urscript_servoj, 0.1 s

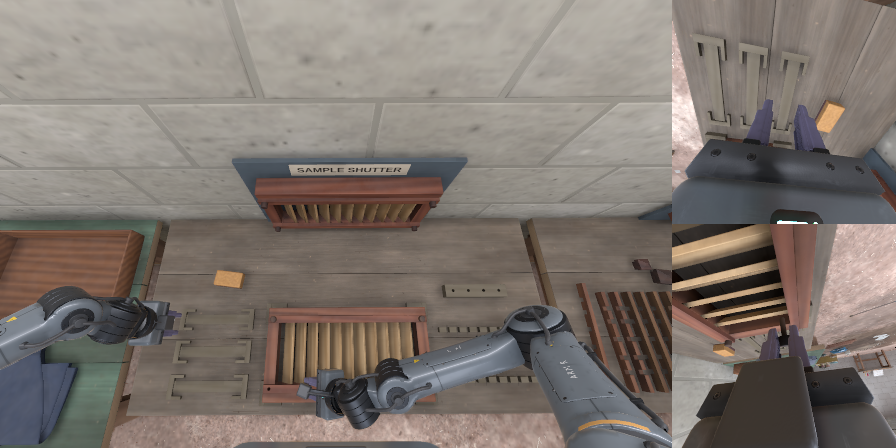R joints 33 27 -116 116 -5 -48 -145, 81 66 131, 0 54 -84, -100 0 1, 16. L joints 35 87 -83 119 -48 -24 22, 232 435 172, 0 2 -100, 100 -1 0, 32. Torso joints 636. Base. Head 0 69. Camera 216 0 944, 36 0 -93, 0 -100 0
servoj([0.5837, 0.4638, -2.0315, 2.0232, -0.0958, -0.8423, -2.5248]) # right
rq_move(211) # right
servoj([0.6183, 1.5162, -1.4498, 2.0753, -0.8332, -0.4215, 0.3925]) # left
rq_move(168) # left
set_torso([0.636])
set_base([0.000, 0.000, 0.0000])
set_head([-0.0017, 1.2000])

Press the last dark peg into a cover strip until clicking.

servoj([0.5514, 0.3578, -2.0329, 1.9282, 0.0019, -0.7604, -2.5710]) # right
rq_move(254) # right
servoj([0.6186, 1.5167, -1.4496, 2.0750, -0.8327, -0.4203, 0.3917]) # left
set_base([0.000, 0.000, 0.0002])
